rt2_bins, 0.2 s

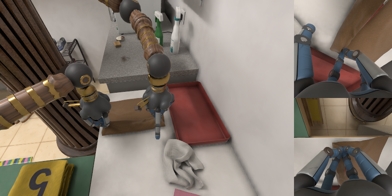R 494 -189 872, 0 0 -100, 34 94 0, 0, tips 0 -10 180, 10 -2 180, 1 8 183, -12 -4 181. L 728 -66 872, 0 1 -100, -97 -26 0, 0, tips 0 12 182, 116 0 177, 0 -5 182, -116 0 177. Base. Camera 834 -444 1419, -26 62 -74, 94 33 -5

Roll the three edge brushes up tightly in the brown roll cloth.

0 126 133 128 128 128 128 255 128 128 128 128 128 128 128 128 128 128 128 128 126 132 128 128 128 128 255 128 128 128 128 128 128 128 128 128 128 128 128 128 128 128
